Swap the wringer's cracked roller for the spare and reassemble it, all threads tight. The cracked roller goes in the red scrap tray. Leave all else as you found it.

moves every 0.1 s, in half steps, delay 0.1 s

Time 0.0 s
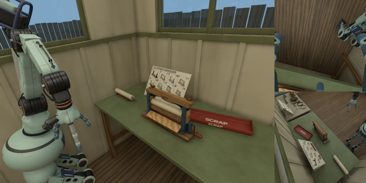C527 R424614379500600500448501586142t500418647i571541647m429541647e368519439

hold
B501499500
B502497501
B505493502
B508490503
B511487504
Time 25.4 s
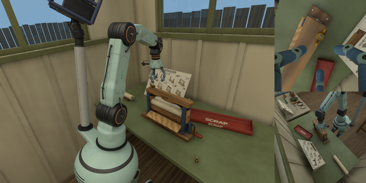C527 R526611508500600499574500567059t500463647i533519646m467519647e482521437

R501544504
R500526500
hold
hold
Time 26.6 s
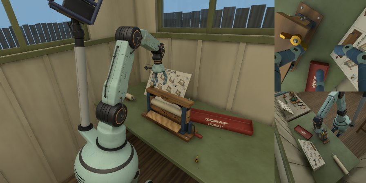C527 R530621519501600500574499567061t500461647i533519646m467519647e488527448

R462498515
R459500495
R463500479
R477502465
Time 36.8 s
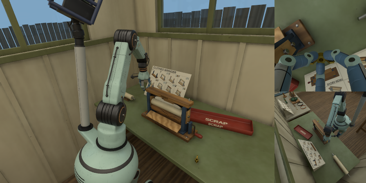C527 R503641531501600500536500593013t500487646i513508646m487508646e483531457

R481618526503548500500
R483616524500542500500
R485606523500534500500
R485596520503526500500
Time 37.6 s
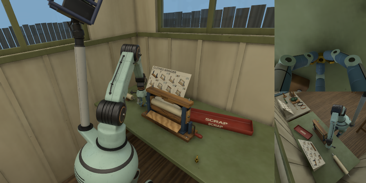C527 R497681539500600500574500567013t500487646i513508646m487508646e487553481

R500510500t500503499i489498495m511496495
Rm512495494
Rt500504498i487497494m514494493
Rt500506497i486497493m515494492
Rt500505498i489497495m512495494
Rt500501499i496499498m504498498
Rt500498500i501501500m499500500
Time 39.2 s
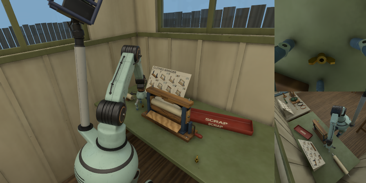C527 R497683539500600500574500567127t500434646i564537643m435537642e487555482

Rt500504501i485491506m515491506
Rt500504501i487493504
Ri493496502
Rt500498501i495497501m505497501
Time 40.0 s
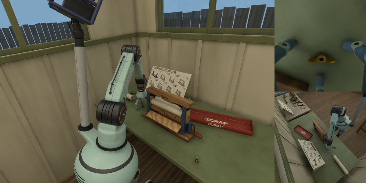C527 R497682539500600501574499567087t500444648i543525647m458524647e487554482

R506420491
R513402481m476514501
R521390471i510506499
R526384467
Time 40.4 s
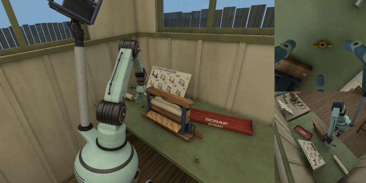C527 R499662536500600501574499567104t500439647i552530647m449530647e485540470

R524380465
R524378465
R524382465
R528392463
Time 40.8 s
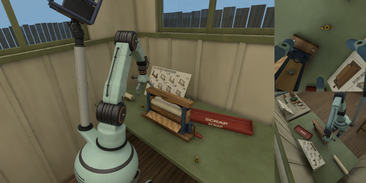C527 R504640530500600501574499567108t500438647i554531647m446531647e484531458

R531408461
R540428449
R550446435
R559466424
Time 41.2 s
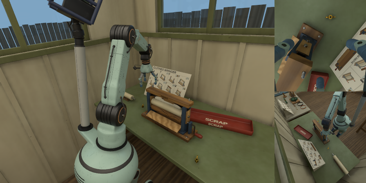C527 R511619521500600501574499567108t500438647i554531647m446531647e482524445

R565482415
R572488407
R574488403
R570488406
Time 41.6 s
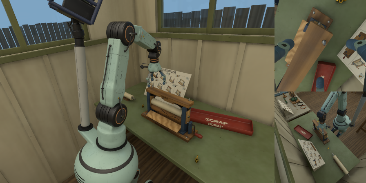C527 R527614500500600501574499567108t500438647i554531647m446531647e480519432

R567494411
R557510428
R544530444
R526554467
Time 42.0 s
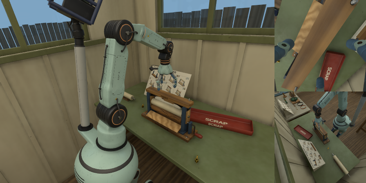C527 R541614483500600501574499567108t500438647i554531647m446531647e481518428

R508564484
R494554487
R484536484500500500500
R487516489
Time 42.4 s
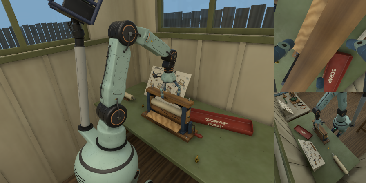C527 R542626479500600500574500567108t500438647i554531647m446531647e483519430

R494506495
Ri500497500
Ri500496500m500496501
Rt500513500i500495500
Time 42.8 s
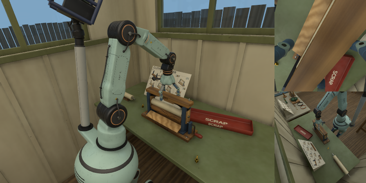C527 R541627478501600501574499567111t500438647i554534646m446534646e482519430

Rt500520501
Rt500514502
Rt500511502
Rt500511501
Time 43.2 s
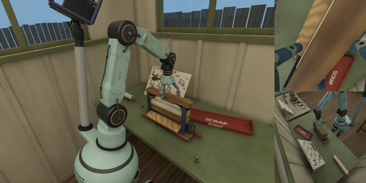C527 R541627478501600501574499567100t500455648i554534646m446534647e482519430

Rt500513501i499495501
Rt500514500
Rt500514499m501496500
hold
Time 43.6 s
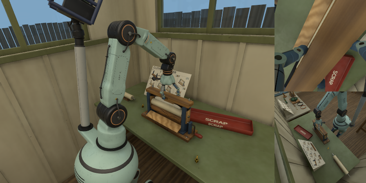C527 R541627478501600501574499567093t500465650i554535646m446535647e482519430

Rt500518496
Rt500518496
hold
Ri499492501m501493501
R502500503t500516496i499491501m501492501
R502494503
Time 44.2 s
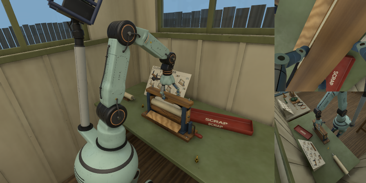C527 R541627477500600501574500567093t500468650i554537646m446537646e482519430

R501486502
R500478500
R500476500
R500476500
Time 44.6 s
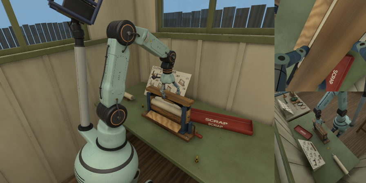C527 R541624478500600501574500567093t500468651i554537646m446537646e482519429

R500474500
R500474500
R500478500
R500474500
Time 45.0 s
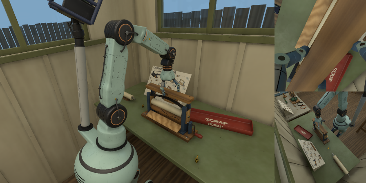C527 R541619478500600501574499567093t500468651i554537646m446537646e480518428

R500472500
R499480498
hold
R500498500
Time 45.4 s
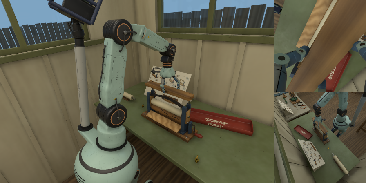C527 R541615477500600501574499567093t500468651i554537646m446537646e478517426

hold
R502498499
R512496489
R525494477500502500500
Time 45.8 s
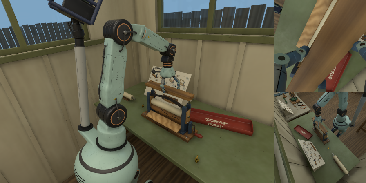C527 R541615477500600501574499567093t500468651i554537646m446537646e478518426

R545494460500506500500
R562496446500510500500
R579498432500514500500
R589500422500516500500
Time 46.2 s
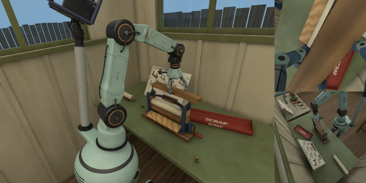C527 R555614466500600501579500562093t500468651i554537646m446537646e483519427

R596500414500520500500
R595498416497522500500
R596498414497522500500
R592500419499522498500
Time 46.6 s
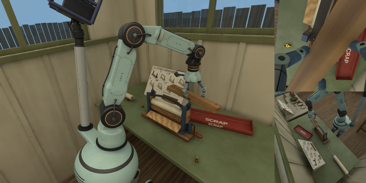C527 R576614447499600501587501549093t500468651i554537646m446537646e496523427

R582506429499520498500
R571518437499518498500
R565542444499516498500
R564566445499514498500
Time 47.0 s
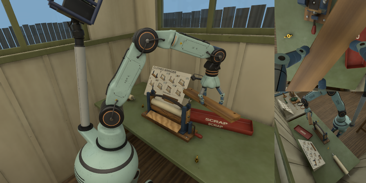C527 R591617434499600501593501538093t500468651i554537646m446537646e507528425

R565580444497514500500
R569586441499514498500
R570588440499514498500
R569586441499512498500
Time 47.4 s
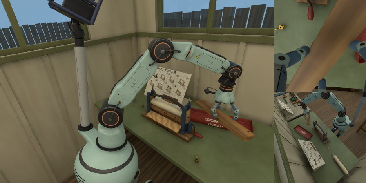C527 R605635422498600500596501528093t500468651i554537646m446537646e523539421

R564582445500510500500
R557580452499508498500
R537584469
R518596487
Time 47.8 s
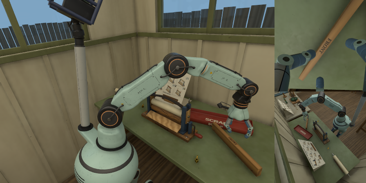C527 R618653410498600500598502521077t500483647i554529647m446530647e537555415

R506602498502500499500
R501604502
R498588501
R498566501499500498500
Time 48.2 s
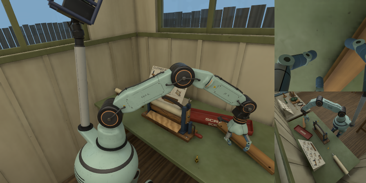C527 R619677409498600501598502521076t500484646i553528647m447529647e545570414

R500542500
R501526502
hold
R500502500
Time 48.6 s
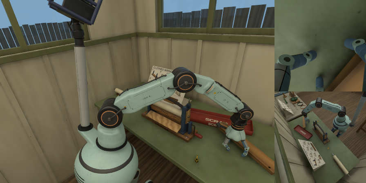C527 R619683410498600500598501521075t500484646i553527647m447529647e547573414

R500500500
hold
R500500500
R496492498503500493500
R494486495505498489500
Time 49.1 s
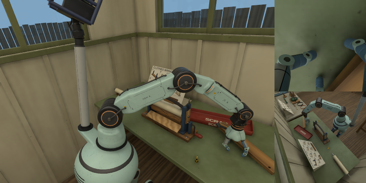C527 R619683410499600501598501521075t500484646i553527647m447529647e547573414

R494482492508498480500
R497484492511498470500
R499486491515496462500
R501488492517496458500
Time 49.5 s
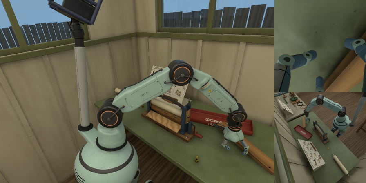C527 R619679408517598507596482522075t500484646i553528647m447529647e542563413

R503490490515496460500
R505492489513496464500
R507494493513496466500
R510496493513498466500
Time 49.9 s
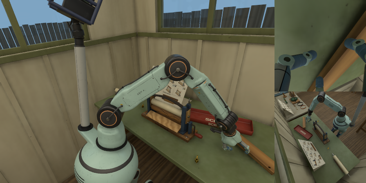C527 R620677406545587519585452521075t500484646i553528647m447529647e538555408

R510498493512498465500
R510498490512498462500
R513500491512496462500
R514504492511498467500
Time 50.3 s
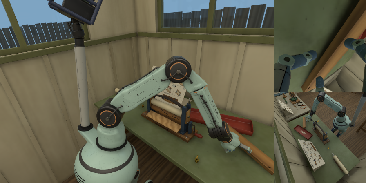C527 R622677405564571528570430517075t500484646i553528647m447529647e539558404

R514510495507498475500
R512512499504498485500
R507506500
R502502499500500497500
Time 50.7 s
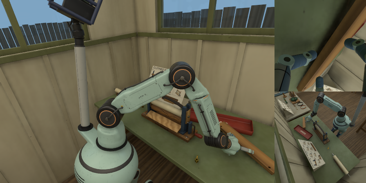C527 R625679404572562531561422515075t500484646i553528647m447529647e541562402

R500500500
hold
Ri506507500m495505501
Ri508507500m493506500
Ri508507499m493506499
